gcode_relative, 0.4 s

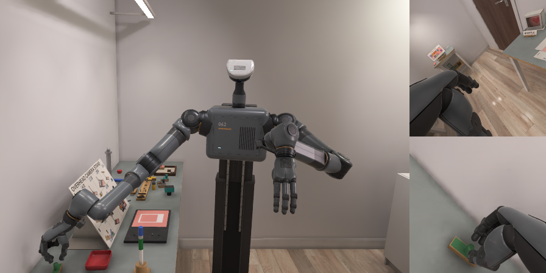R 622 -597 69, 0 1 -100, 39 -92 -1, 17, tips 17 29 124, 25 62 125, 6 64 124, -13 41 66. L 587 152 335, 0 0 -100, -100 0 0, 96, tips 17 13 122, 29 -106 123, 6 -107 125, -18 -107 121. Base. Camera 1497 33 716, -97 -13 -20, -14 99 3

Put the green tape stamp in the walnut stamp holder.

T1 G91 G1 X0.5 Y0.5 Z-21.0 A0.0 B0.0 C0.0 S5.5
T1 M100 (thumb) -0.1 3.6 -0.6
T1 M100 (index) 0.1 0.0 0.3
T1 M100 (middle) 0.0 -2.0 -0.7
